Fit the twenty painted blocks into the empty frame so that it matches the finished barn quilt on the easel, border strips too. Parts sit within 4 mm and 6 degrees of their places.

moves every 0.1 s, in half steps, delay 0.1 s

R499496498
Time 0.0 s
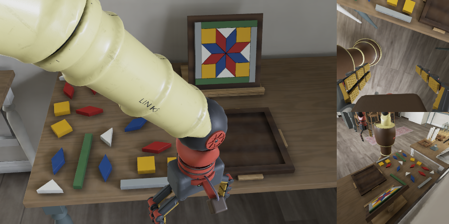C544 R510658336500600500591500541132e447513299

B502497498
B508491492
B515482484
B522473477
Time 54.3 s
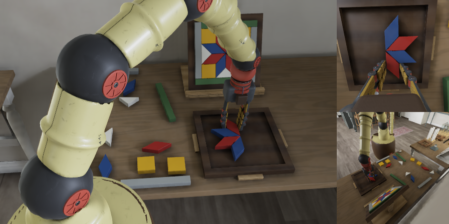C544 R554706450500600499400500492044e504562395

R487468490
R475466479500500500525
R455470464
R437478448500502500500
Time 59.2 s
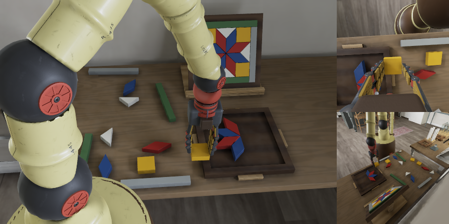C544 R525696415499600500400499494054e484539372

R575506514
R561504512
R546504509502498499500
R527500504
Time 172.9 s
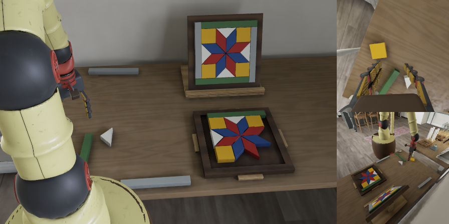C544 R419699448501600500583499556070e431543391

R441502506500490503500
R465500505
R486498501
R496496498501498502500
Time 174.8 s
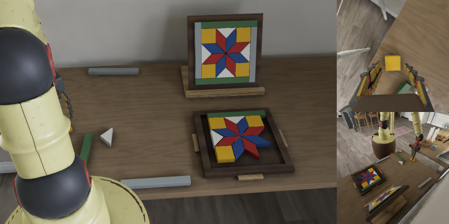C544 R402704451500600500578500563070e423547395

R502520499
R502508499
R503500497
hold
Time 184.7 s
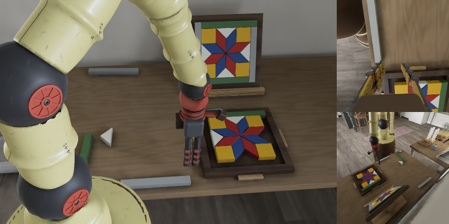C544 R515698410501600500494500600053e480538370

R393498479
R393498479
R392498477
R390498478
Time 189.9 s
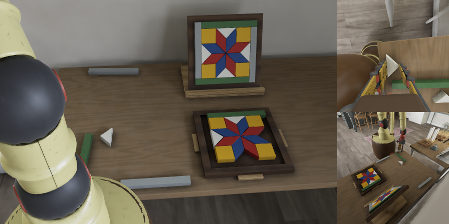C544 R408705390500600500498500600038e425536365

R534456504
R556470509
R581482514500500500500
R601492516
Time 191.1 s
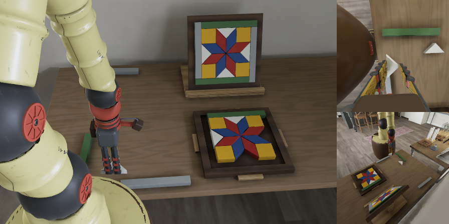C544 R460696399498600500497500600038e453529360

R611498516
R611498516499498496500
R612500518
R612500518
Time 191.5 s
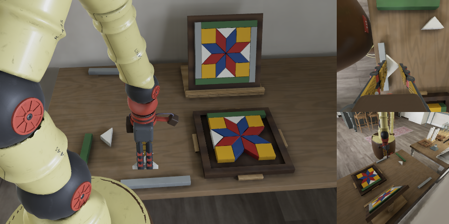C544 R483695403498600500496500600038e464531364

R611498516
R609496517500498497500
R609498517
R609498517
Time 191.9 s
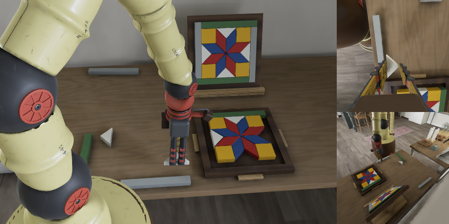C544 R504696407499600500495500600038e476535368

R609498517
R609500517500498497500
R609502517
R608504519
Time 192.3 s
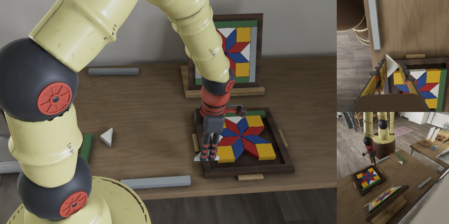C544 R530696411499600500494500600038e488540371

R603506517
R598508516500498497500
R580506513
R560504508
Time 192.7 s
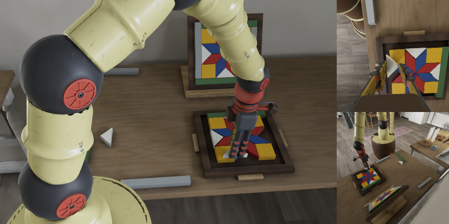C544 R553698416499600500493500600038e501547374

R534502504
R514498502
R504496499
hold
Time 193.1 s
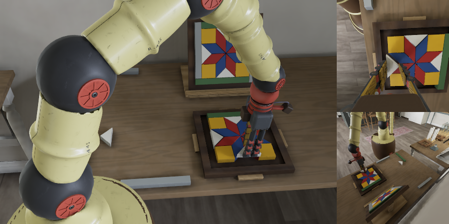C544 R562699417499600500493500600038e506551375

hold
hold
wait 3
R496496498
R493496498
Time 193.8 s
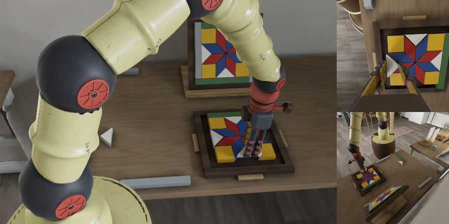C544 R562699417500600500493500600038e506551375

hold
hold
hold
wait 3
R499502498
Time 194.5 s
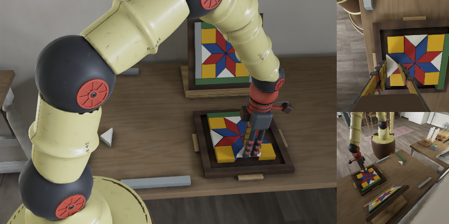C544 R562699417500600500493500600038e505551375

R499508498
R499512498
R499514498502500499500
R496514498
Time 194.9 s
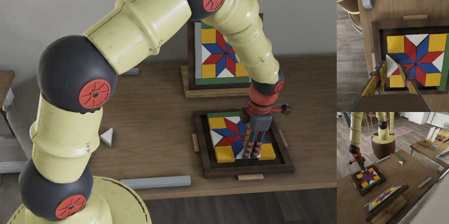C544 R562701417500600500493500600038e506552376

R496510498
R498504501
R498500504
hold
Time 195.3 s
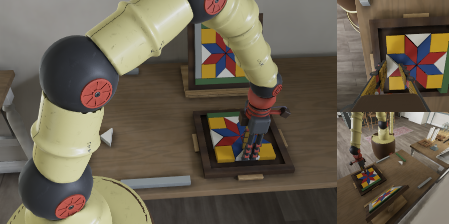C544 R562704418500600500493500600038e507553377

R498498501500500500510
R499498498500500500506
hold
R499496498
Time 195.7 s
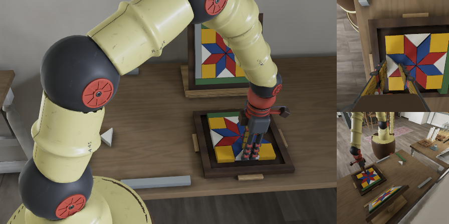C544 R561704418500600500493500600038e507554377

hold
hold
hold
hold
R499490498
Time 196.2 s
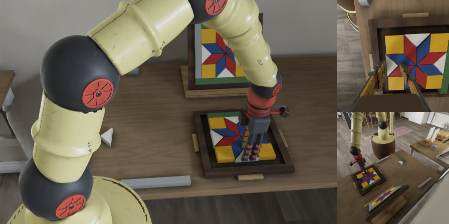C544 R562704418500600500493500600044e507554377

R496482501
R488474507
R475474517500500500495
R458478537
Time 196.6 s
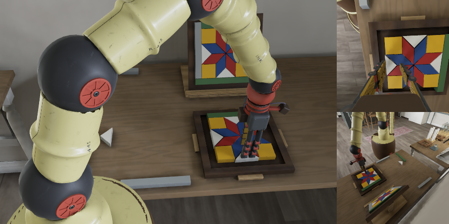C544 R560701420500600500493500600044e506552377

R442484555
R427490566
R421494571500502500500
R421496571
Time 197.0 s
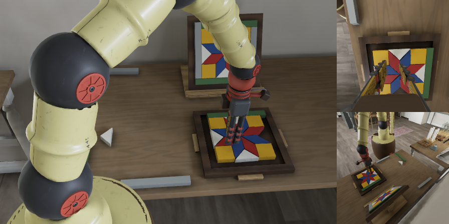C544 R547698432501600500493500600039e499550382

R421496571
R421496571
R423496573
R423496573501502502500
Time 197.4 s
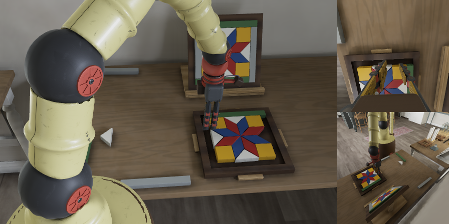C544 R530698448501600499494501600039e490550390

R423496573
R423496573
R421496571
R421498571501502502500
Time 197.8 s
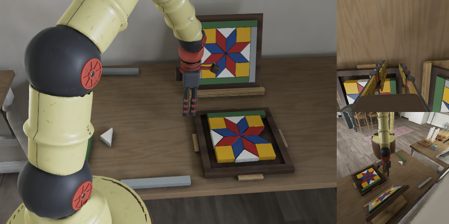C544 R514698464501600499495501600039e482552399

R423496573
R421496571
R421496574
R423496573
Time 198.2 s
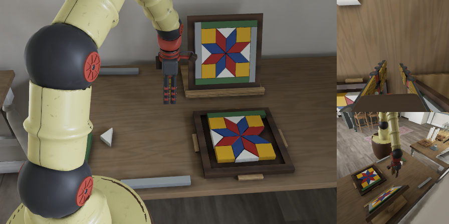C544 R497698480501600499496501600039e473555407

R423496573503502500500
R421496571
R421496571
R423496573
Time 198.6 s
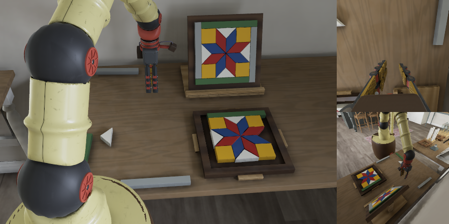C544 R480698496501600499496501600039e465561415

R421498571501502502500
R421496571
R421496571
R423498573
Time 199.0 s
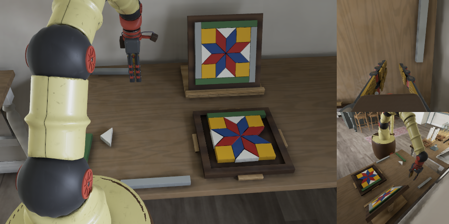C544 R463698512501600499497501600039e456568424

R424502572
R427504569
R431504564503502500500
R442502552
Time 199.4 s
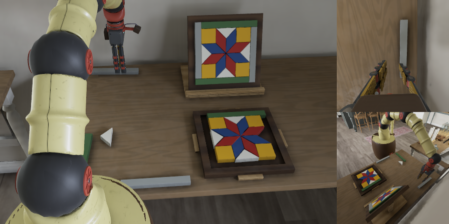C544 R447700528501600499498501600039e448581433

R458500537
R478498520501500502500
R492498509
R498498501
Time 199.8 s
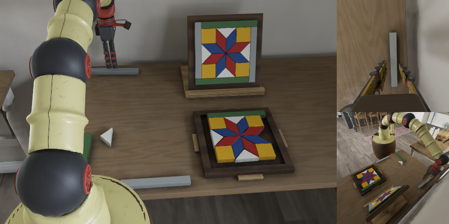C544 R439700535501600500498500600039e443590437

hold
hold
hold
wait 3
R505496496
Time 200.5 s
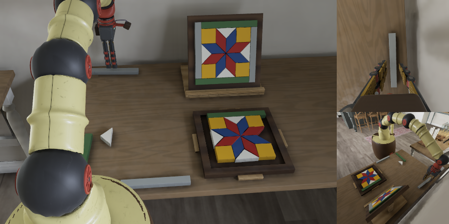C544 R438700536500600500498500600039e443591438

hold
hold
hold
R502512499
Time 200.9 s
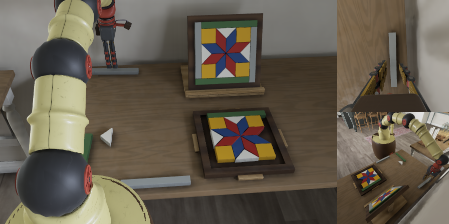C544 R439700536500600500498500600039e443591438

R501528502500502500500
R502538499
R502534499
R500520497
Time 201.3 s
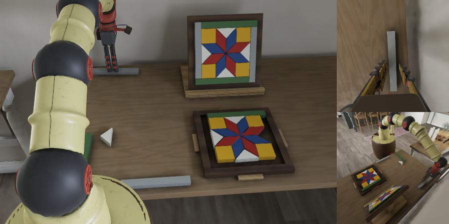C544 R439706536500600499499501600039e443595439

R500508497
hold
hold
R502496496501500502479
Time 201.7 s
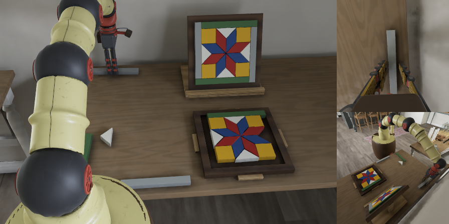C544 R439709536500600500499500600039e443597439

hold
R503496497500500500500
hold
R500498497
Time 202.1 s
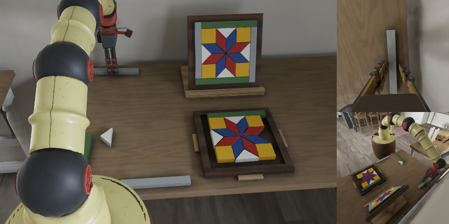C544 R439709536500600500499500600039e443597439

hold
hold
hold
hold
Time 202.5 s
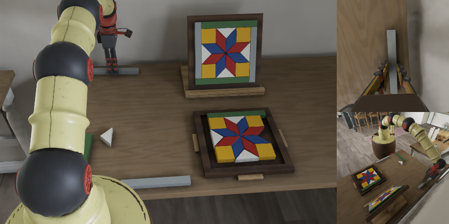C544 R439710536500600500499500600024e443597439

R500496497500500500492
R500492497
R502478496
R502462496
R505448493
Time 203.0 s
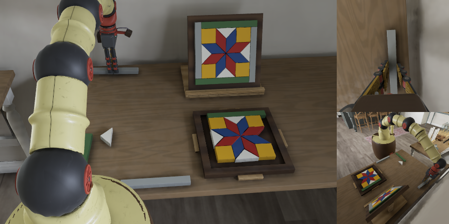C544 R439708536500600500499500600024e443596439

R508442488500502500500
R522448477500510500500
R539464459500520500500
R555482440500526500500
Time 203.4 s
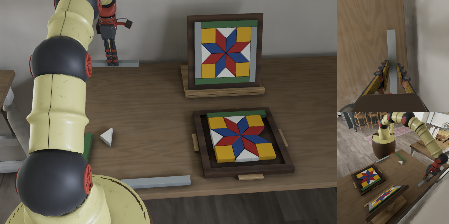C544 R441698534500600500502500600024e444587436

R564490430498530501500
R572496424498532501500
R572496424499532498500
R572496424499532498500
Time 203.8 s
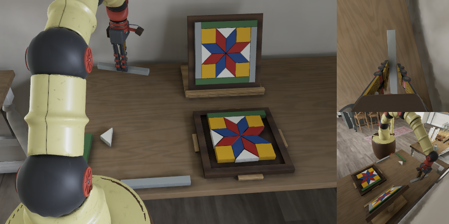C544 R454696520499600501524499597024e451573428

R569496423497532500500
R571496422497532500500
R571496422499532498500
R572496424499532498500
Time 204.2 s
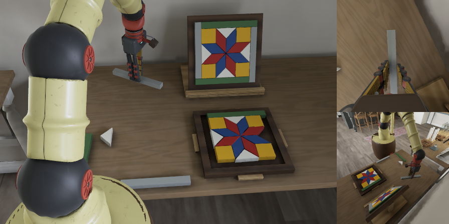C544 R469696504500600500546500589024e459563419

R569496423499532498500
R569498423500532500500
R569496423500532500500
R571496422497532500500
